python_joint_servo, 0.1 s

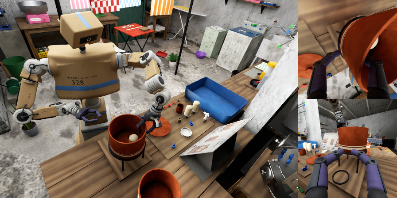R joints 40 27 -106 124 59 -14 108, 355 22 192, 68 71 18, 73 -69 -2, 18, tips 0 -17 146, 0 17 146. L joints 122 17 -139 53 -53 60 -130, 538 250 214, 4 -34 -94, 4 -94 34, 31, tips 0 22 146, 0 -25 147. Torso joints 460. Base. Camera 1032 44 907, -70 30 -65, 33 94 9
right.servo_j([0.702, 0.476, -1.851, 2.166, 1.026, -0.251, 1.886])
right.gripper.move(0.018)
right.move_thumb(0.000, -0.017, 0.146)
right.move_index(0.000, 0.017, 0.146)
left.servo_j([2.122, 0.299, -2.431, 0.923, -0.925, 1.053, -2.263])
left.gripper.move(0.031)
left.move_thumb(0.000, 0.022, 0.146)
left.move_index(0.000, -0.025, 0.147)
torso.move(0.460)
base.move(0.000, 0.000, 0.000)

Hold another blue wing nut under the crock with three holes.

left.servo_j([2.128, 0.301, -2.430, 0.929, -0.926, 1.046, -2.263])
left.gripper.move(0.030)
left.move_thumb(0.000, 0.023, 0.146)
left.move_index(0.000, -0.024, 0.146)
